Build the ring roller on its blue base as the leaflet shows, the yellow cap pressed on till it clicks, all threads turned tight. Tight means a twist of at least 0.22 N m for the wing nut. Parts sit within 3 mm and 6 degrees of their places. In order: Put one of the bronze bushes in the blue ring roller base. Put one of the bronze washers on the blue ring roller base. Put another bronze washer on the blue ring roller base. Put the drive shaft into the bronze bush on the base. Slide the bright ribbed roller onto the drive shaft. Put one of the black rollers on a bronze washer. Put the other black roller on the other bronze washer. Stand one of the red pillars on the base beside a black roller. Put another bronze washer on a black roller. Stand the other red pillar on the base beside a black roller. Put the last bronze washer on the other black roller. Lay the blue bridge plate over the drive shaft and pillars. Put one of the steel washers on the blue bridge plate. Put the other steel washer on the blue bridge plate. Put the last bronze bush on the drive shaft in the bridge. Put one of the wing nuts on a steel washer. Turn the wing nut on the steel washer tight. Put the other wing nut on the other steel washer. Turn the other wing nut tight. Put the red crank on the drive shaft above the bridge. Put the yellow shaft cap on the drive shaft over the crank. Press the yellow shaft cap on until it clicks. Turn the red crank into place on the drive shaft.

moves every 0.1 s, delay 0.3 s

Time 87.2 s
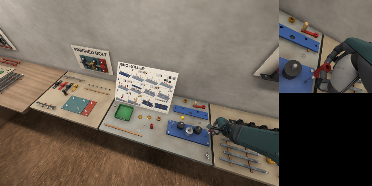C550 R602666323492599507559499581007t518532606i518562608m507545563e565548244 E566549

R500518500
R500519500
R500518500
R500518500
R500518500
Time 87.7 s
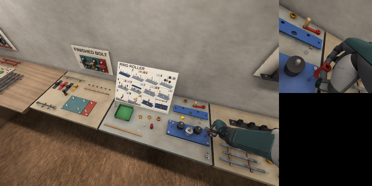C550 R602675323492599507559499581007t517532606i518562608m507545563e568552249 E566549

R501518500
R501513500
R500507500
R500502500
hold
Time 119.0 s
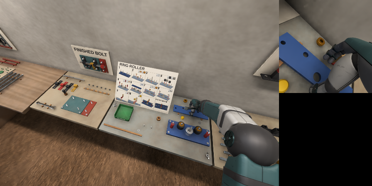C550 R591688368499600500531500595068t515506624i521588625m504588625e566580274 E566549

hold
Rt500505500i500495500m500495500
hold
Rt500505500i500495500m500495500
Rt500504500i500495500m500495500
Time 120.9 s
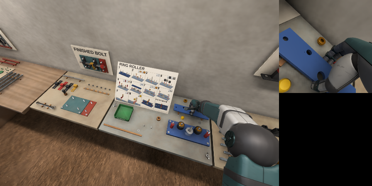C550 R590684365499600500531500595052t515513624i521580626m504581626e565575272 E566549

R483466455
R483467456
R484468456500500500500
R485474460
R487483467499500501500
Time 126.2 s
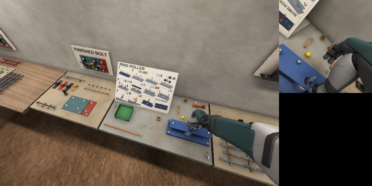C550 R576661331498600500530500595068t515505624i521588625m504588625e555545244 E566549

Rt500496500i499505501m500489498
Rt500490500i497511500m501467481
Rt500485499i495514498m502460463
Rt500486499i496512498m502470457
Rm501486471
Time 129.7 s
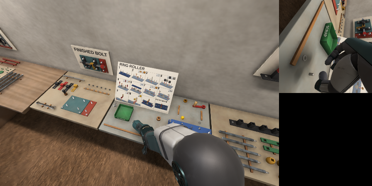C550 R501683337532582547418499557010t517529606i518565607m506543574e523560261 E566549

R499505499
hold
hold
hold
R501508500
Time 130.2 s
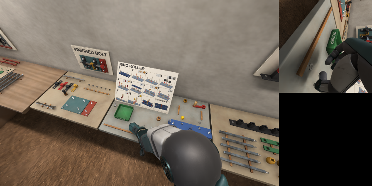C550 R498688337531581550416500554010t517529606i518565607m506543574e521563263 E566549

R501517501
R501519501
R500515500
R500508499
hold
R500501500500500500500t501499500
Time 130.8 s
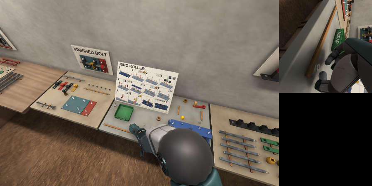C550 R499694337531581549416500554010t517529606i518565607m506543574e520568267 E566549

Rt501505500i501496500
hold
Ri501496500
Ri500496500
Ri500496500
Rt500501500i500496501
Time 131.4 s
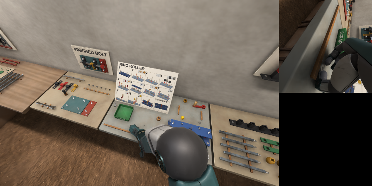C550 R498695337531581550416499554004t517533606i518562607m506543574e519569267 E566549

Rt500502500i500496500
Rt500499500i500499500
Rt501501498i501498498m500500498
Rt501502498m500500497
R501500499t501503499i501497499m500500497
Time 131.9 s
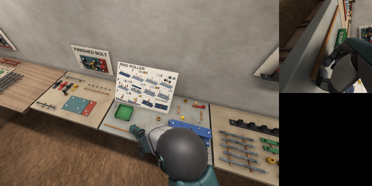C550 R498695337531581550416499554002t517534607i518559608m506543574e519569267 E566549

R501496499m500500497
R502491500m500500497
R506484501500501500500t500502499i500498499m500500497
R514479501500503500500m500500497
R529477502500506500500m500500499
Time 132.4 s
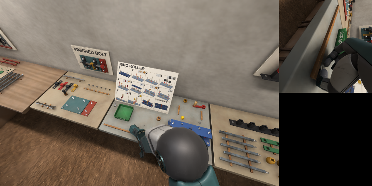C550 R499693337531581550416500554002t518534606i519558608m506544570e520567266 E566549

R543477504500509500500
R550477504500510500500t500501500
R552477504500510500500i500499500
R553477504500511499500t500503501i500497501m500500507
R554477505500511500500t500504501i500497501
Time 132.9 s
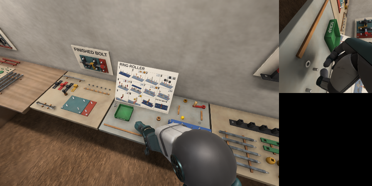C550 R512683338536581546421499562000t518536605i519557607m506543568e529558261 E566549

R554477505500511500500i500496501
R552478505500511499500t500504500i501496500
R546484504500509499500t500504500
R529493502500506500500t500500499i500499499
Rt500502498i500497498m500500498
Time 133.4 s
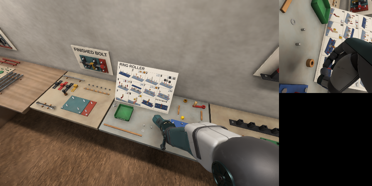C550 R542670340545581538436499577000t518540607i519553608m506543574e541550253 E566549

Rm500500497
R500500500t500502499 B500500500
Rt500500499i500500499
Rt500494502i499506500m500500501
Rt500490501i499512501m500500502
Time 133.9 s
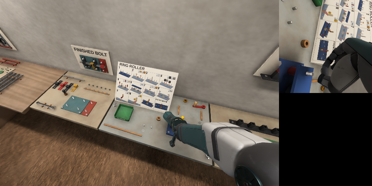C550 R549668340547581535440499580000t518540606i519552607m506543572e544549252 E566549

Rt500489502i498512501
Rm500500502
Rt500497500m500500501
Rt500499499
hold
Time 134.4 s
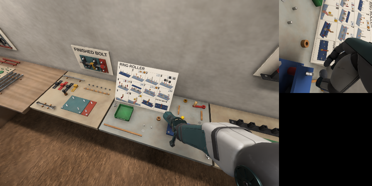C550 R549668340547581535440499580008t518530607i518563608m506543573e544550252 E566549

R500497500
R500493500
R497490499500501501500
R492490499499501503500
R483496498497502506500
R474507498496503509500
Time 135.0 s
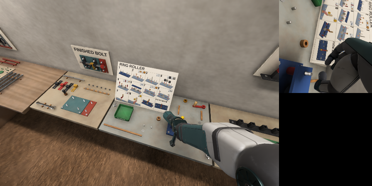C550 R549666340546581535441499580011t518529607i517565608m506543574e543548250 E566549

R468514498495504511500
R466516497494505511500
R466515497494505511500
R465515497494505511500
R465516497494505510500
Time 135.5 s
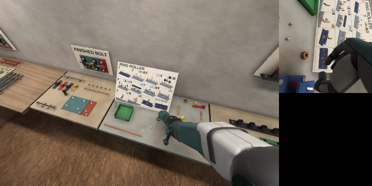C550 R537669339536589527445496584011t518529607i517565608m506543574e539549252 E566549

R465516497494505510500
R465516497494506510500
R465516497493506509500
R469518497494505508500
R473519498495505507500
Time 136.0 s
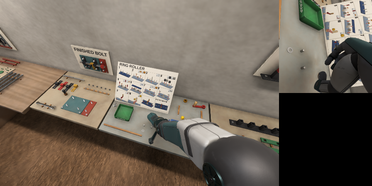C550 R517678337519597513456497590011t518529607i517565608m506543574e532554257 E566549

R482518499497503504500
R492515499
R498509499
hold
hold
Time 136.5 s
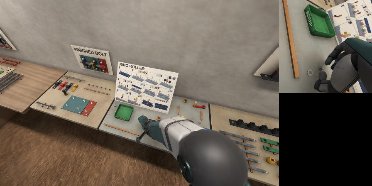C550 R506687336510599504462500592011t518529607i517565608m506543574e527561263 E566549

hold
hold
R501509499
R501517498
R501519498
R501515499
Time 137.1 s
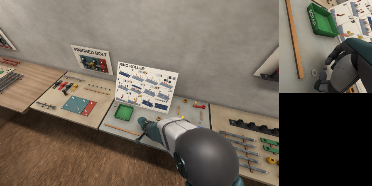C550 R505689336510599505462499592011t518529607i517565608m506543574e527562264 E566549

R501508499
hold
R500501499t500505500i501495500
hold
Ri501495500
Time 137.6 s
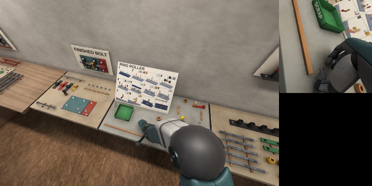C550 R506696336510599505462499592011t518529607i517565608m506543574e526566267 E566549

Ri500495500
Rt500501500i500495500
Rt500499500i499500500
Rt500500498i500499499m500500499
Rt500502498i500499499m500500497
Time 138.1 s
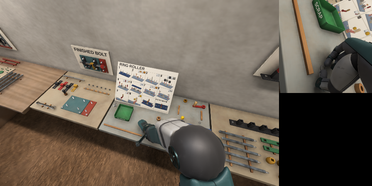C550 R506696335510599505462499592003t518533607i518559608m506543574e526566267 E566549

R500500500t501503499i501496499
R500496500m500500497
R501491500t500503499m500500497
R504485500500501500500m500500497
R509481501500502500500t500504498m500500497
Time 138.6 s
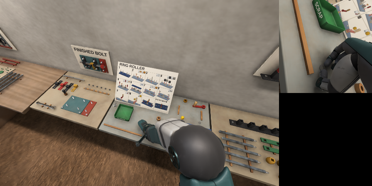C550 R506696335510599505462499592002t518533606i519558608m506544571e526566267 E566549

R523478502500505500500i500496498m500500497
R537476504500508500500
R545476504500510500500m500500497
R547476504500510500500
R547476504500510500500
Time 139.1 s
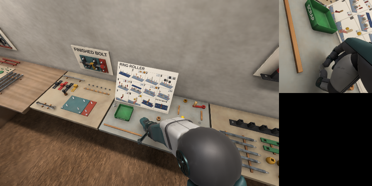C550 R515686336510599504468499595002t518533607i518558608m506544567e531559262 E566549

R548476505500510500500
R549476505499510499500
R547478504499509499500
R541485503500508499500
R534494503500507500500
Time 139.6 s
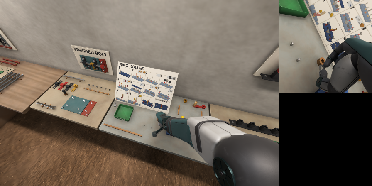C550 R539673338510600502486500599002t518533607i518558608m506544565e542551254 E566549

R521503502
R508508500
R502506500
R501503500
hold
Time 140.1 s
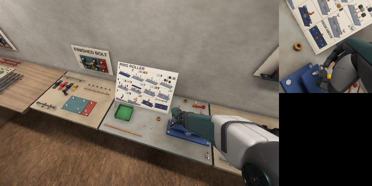C550 R553671339510599500496500600002t518533607i518558608m506544565e547551253 E566549

hold
R501501499500500500500
R502503500
R502504500
R501505500
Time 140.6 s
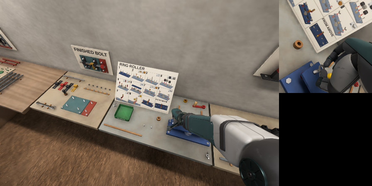C550 R553672339510599501496500600002t518533607i518558608m506544565e548551254 E566549

R500507500
R500508500
R500509500
R500511499
R500509499
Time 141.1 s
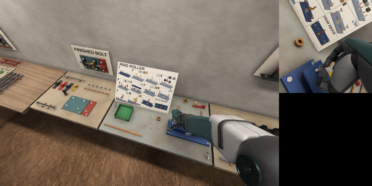C550 R553675339510599501496500600002t518533607i518558608m506544565e548553256 E566549

R500506500
Rt500502499m500501500
Rt500501500m500501501
Rm500500502
Rm500500503
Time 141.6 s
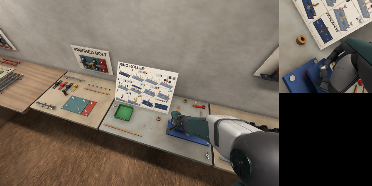C550 R553679339510599500496500600002t517534606i518558608m506544564e548555258 E566549

R500500499i501497498
hold
Ri500498499
Rt501500500i499500500m500500499
Rt500498500i499502500
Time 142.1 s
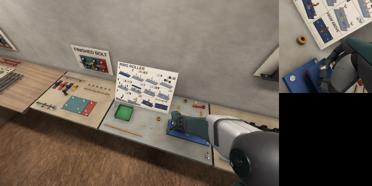C550 R554679339511599501496500600002t517534607i519557608m506544567e548555258 E566549

Rt500495501i499504500
Rt500493501i499507500m500500502
Rt500497500
Rm500500505
Rm500499505
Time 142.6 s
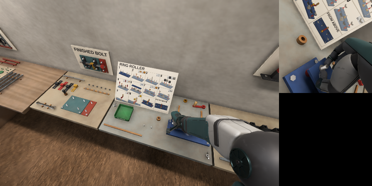C550 R553679339511599500496500600010t517528607i518563608m506544568e548555258 E566549

R500498500m500499505
R500495500m500500503
R502490500500501500500
R505484500
R516481499501505501500
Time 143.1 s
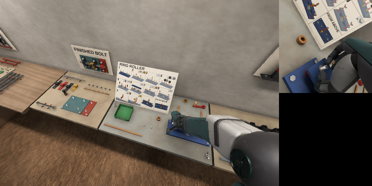C550 R553678339511599501496500600011t517529607i517565608m507543574e548554258 E566549

R531480498500509502500
R543480498500512502500
R547480498500513502500
R544482498500512502500
R536486498500510502500
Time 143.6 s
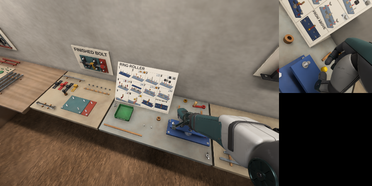C550 R567667338508600500510499600011t517529607i517565608m507544574e552550252 E566549

R524491499500506501500
R512495499
hold
R501500500500500500500
hold
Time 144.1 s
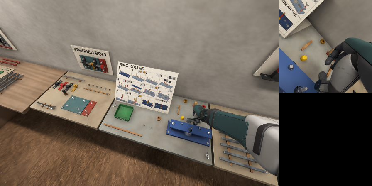C550 R580662338505600499522500598011t517529607i517565608m507544574e556548248 E566549

B500500498
B499500493
B498500486
R500500499 B498500478
R501500499 B497500470
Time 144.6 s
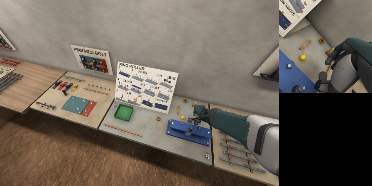C550 R580662338505600499522500598011t517529607i517565608m507544574e557548248 E566549

B497500462
B496500456
B495500450
B494500443
R501500499 B494500437
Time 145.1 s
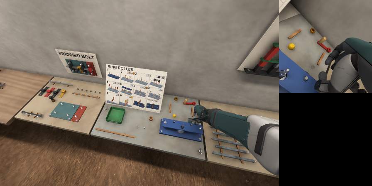C550 R580662338505600499522500598011t517529607i517565608m507544574e557548248 E566549

B493500433
B493500428
B492501424
B492501420
B492501418
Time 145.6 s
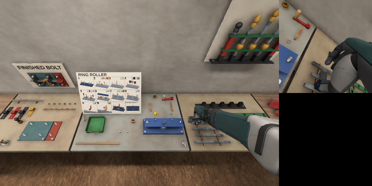C550 R581662337505600499522500598011t517529607i517565608m507544574e557548248 E566549

B492501417
B492501416
B492501415
B491501415
B491501415
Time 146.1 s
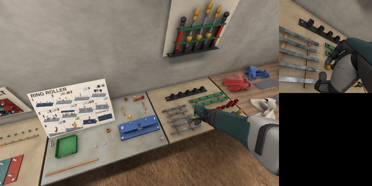C550 R581662337505600499522500598011t517529607i517565608m507544574e555548249 E566549

B492501417
B493501420
B493501423
B492501426
B493501430
